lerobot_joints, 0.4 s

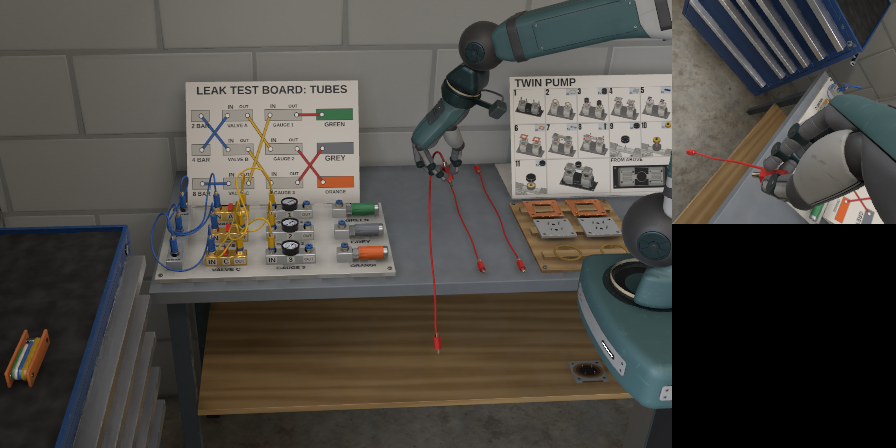R joints 34 -11 124 47 -36, 356 -208 1148, -35 -19 -92, 94 -6 -34, 4, tips 15 37 124, 24 54 125, 6 58 125. Torso joints 661. Base. Camera 632 1034 1797, -6 -85 -52, -100 7 0
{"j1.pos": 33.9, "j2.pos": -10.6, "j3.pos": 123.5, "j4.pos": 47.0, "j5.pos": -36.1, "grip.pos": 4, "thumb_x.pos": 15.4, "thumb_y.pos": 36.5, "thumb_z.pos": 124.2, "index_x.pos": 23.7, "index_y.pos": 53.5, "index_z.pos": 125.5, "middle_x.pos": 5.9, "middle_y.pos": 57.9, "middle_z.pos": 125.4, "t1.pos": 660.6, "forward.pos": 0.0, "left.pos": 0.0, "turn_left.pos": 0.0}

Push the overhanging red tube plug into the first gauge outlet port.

{"j1.pos": 31.1, "j2.pos": -1.3, "j3.pos": 116.3, "j4.pos": 45.0, "j5.pos": -36.0, "grip.pos": 0, "thumb_x.pos": 15.4, "thumb_y.pos": 49.4, "thumb_z.pos": 120.0, "index_x.pos": 22.5, "index_y.pos": 48.7, "index_z.pos": 123.2, "middle_x.pos": 5.5, "middle_y.pos": 48.9, "middle_z.pos": 121.4, "t1.pos": 660.6, "forward.pos": -0.1, "left.pos": 0.0, "turn_left.pos": 0.0}
